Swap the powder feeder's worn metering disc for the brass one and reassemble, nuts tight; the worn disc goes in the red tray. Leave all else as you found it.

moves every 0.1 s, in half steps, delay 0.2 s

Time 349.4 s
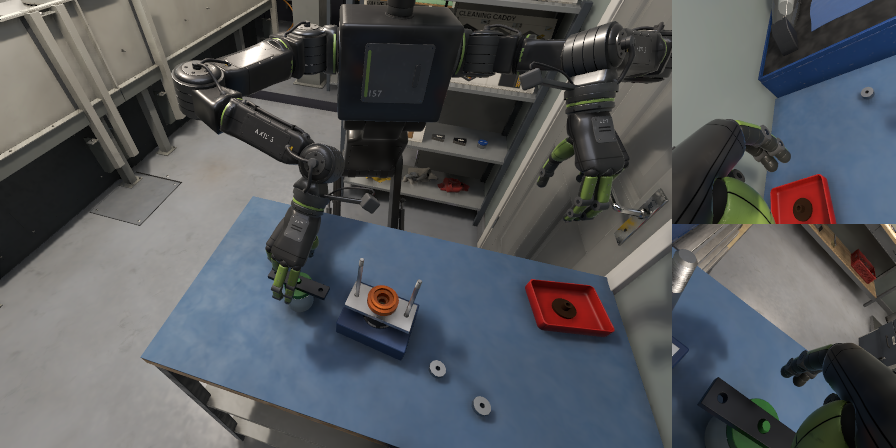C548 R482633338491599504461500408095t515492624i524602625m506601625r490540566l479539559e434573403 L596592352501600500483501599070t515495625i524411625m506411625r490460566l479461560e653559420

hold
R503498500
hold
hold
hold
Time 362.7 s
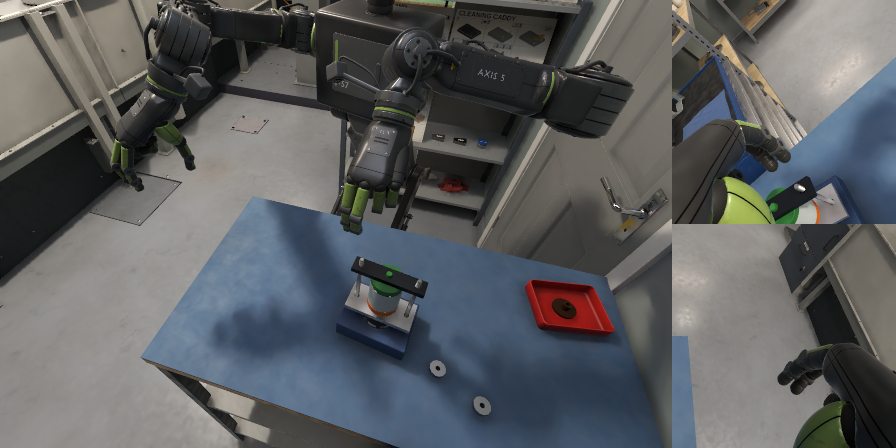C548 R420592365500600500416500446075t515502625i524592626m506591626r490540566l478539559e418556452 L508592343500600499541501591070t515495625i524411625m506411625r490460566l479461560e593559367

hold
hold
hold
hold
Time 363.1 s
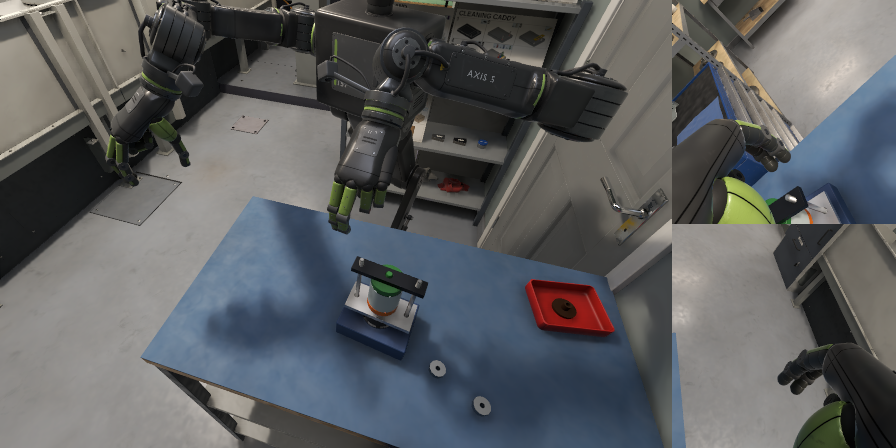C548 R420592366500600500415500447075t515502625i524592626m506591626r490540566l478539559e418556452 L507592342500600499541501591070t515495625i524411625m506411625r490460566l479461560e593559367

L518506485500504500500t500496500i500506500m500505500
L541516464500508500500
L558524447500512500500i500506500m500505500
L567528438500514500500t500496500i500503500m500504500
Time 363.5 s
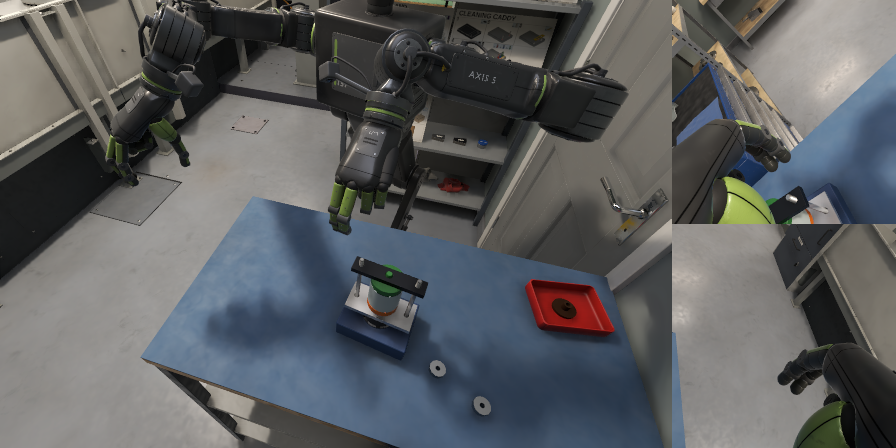C548 R419592366500600500415500447075t515502625i524592626m506591626r490540566l478539559e418556452 L508593341500600499543500590069t515495625i524411625m506411625r490460566l479461560e594560367

L572530435500514500500i500502500
L572530435498514501500t500488499i500507500m500506499r500500499l500500499
L569530434498514501500t500498500i500501500m500501500r500500501
L569530434498514501500t500486498i499507499m500507499r500500499e530514518
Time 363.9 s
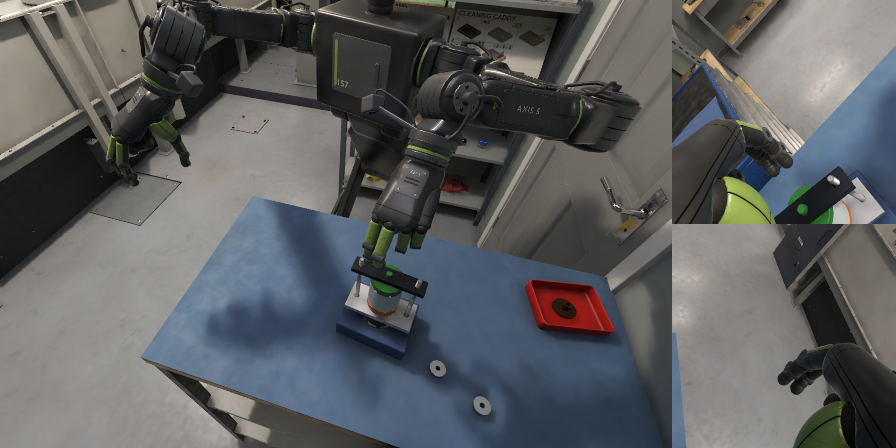C548 R420592366500600500415500447075t515502625i524592626m506591626r490540566l478539559e418556452 L524600326500600500552500585057t515490625i524418625m506418625r490460566l479461560e609568373

L570534436500514500500t499504500i500497500m500498501r500500501e522512514
L568538437500516500500e513512508
L560554446500516500500l500500501
L549568455497516500500t500504500
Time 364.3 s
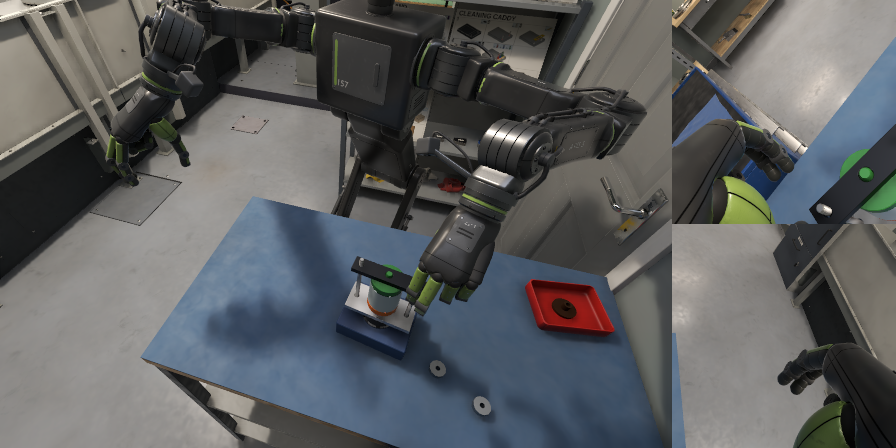C548 R420592366500600500415500447075t515502625i524592626m506591626r490540566l478539559e418556452 L538606312500600500560500580043t515480624i523423625m506422625r490460565l479461559e614571376

L534584471497516500500
L518594485498516501500
L507600495498516501500
L501596502499514498500
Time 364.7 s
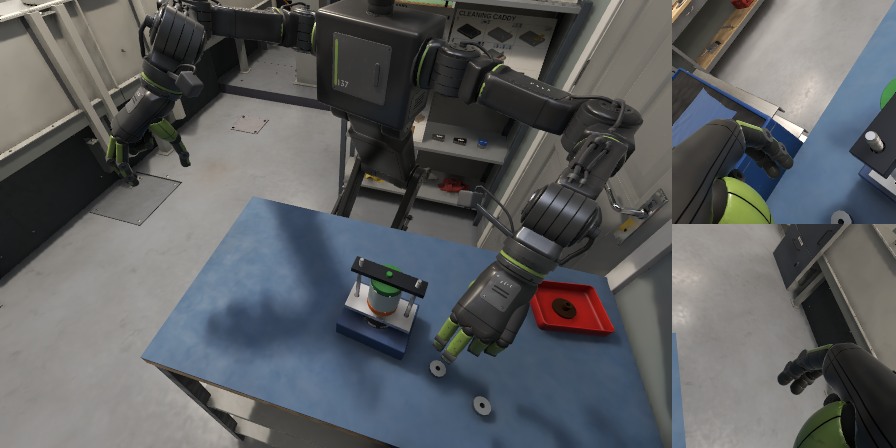C548 R420592366500600500415500447075t515502625i524592626m506591626r490540566l478539559e418556452 L549622302500600500570500572055t515488624i524418625m506418626r490460566l478461560e615575377

L499582506499512498500
L501562504498510501500
L500532503
hold
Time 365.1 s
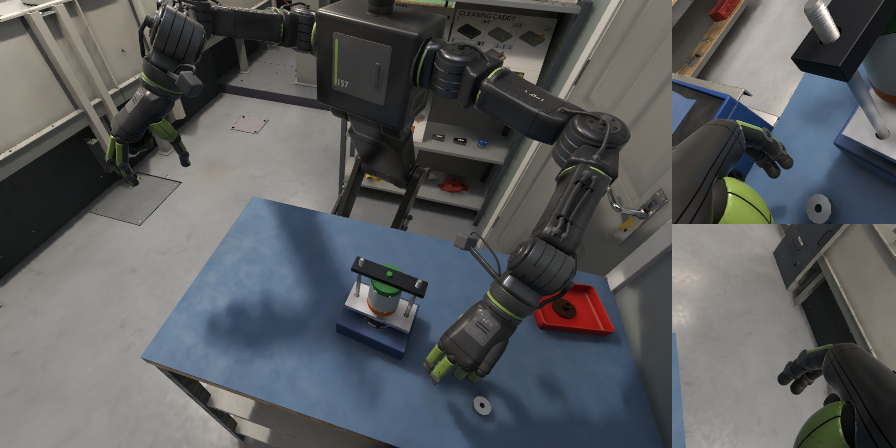C548 R420592366500600500415500447075t515502625i524592626m506591626r490540566l478539559e418556452 L550643301500600500577500564055t515488624i524418625m506418626r490460566l478461560e613581375

hold
L501496504
L501500504t500493500i500506500m500506500e494494495
L500514503t500487500i500512500m500512500
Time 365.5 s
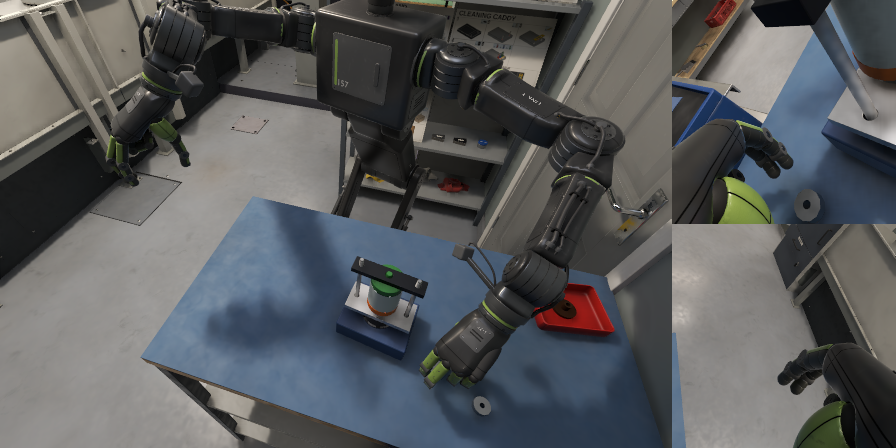C548 R420592366500600500415500447075t515502625i524592626m506591626r490540566l478539559e418556452 L550647301500600499579501562055t515488624i524418625m506418626r490460566l478461560e612582375

L500528503i500512500m500512500
L501536504t500489500i500512500m500513500
L498526504t500491500i500512500m500512500
L498512504t500491500i500505500m500506500
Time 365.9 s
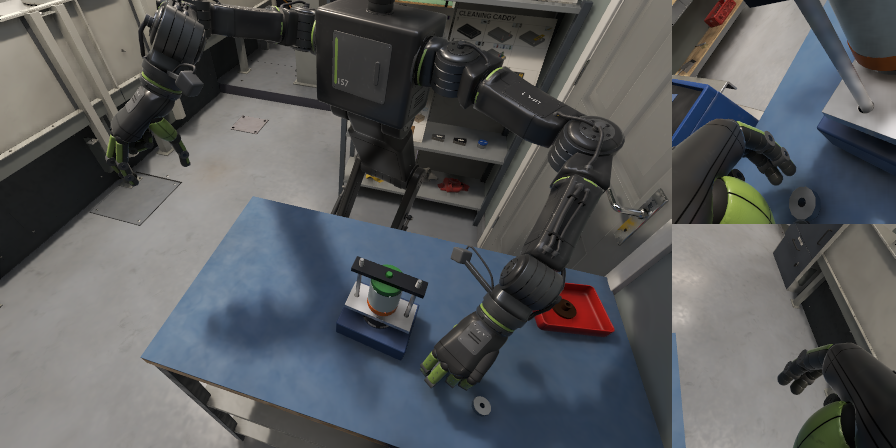C548 R420592366500600500415500447075t515502625i524592626m506591626r490540566l478539559e418555452 L550651301500600499579501562035t515478624i524428625m506428626r490460566l478461560e612582374

Lt500501500i500501500m500501500
Lt501496498i499501499m500502498r500500499l501500499
Lt501492497i499504498m500504497r500500497l501500497
Lm500504498
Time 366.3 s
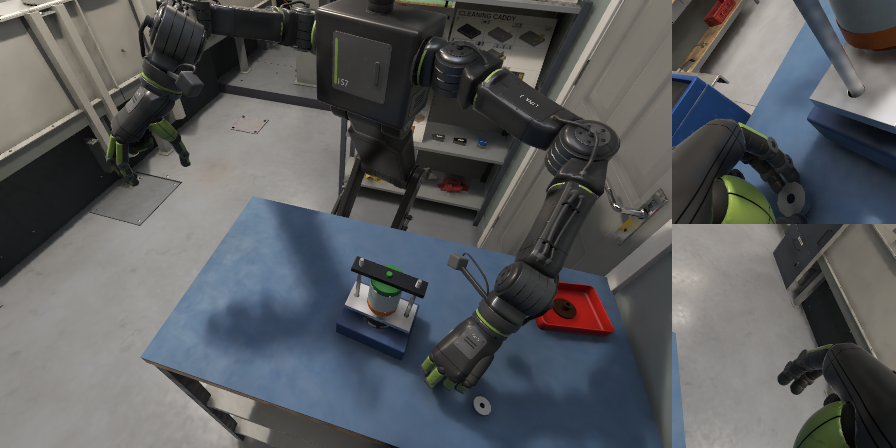C548 R420592366500600500415500447075t515502625i524592626m506591626r490540566l478539559e418555452 L550655301499600499578501562024t514474625i524435626m506436626r490460566l478461560e611584374

Lt501491498i499505499m500505499r500500497
Lr500500497l501499497
hold
Lr500500497
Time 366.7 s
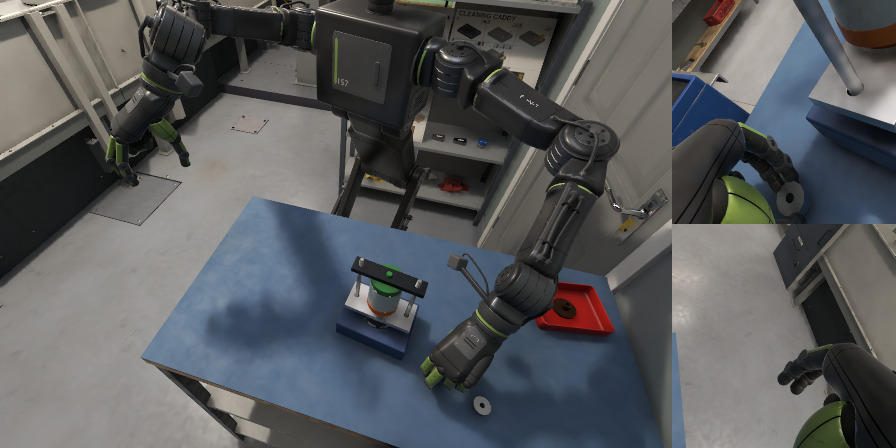C548 R420592366500600500415500447075t515502625i524592626m506591626r490540566l478539559e418555452 L550655301500600499579501562023t515474624i524435625m506436625r490460563l479461557e611584374

Lr500500497l500500498
L501496504500498500500
L500476503500490500500r500499497l500500498
L500448503500478500500
L498422504500462500500
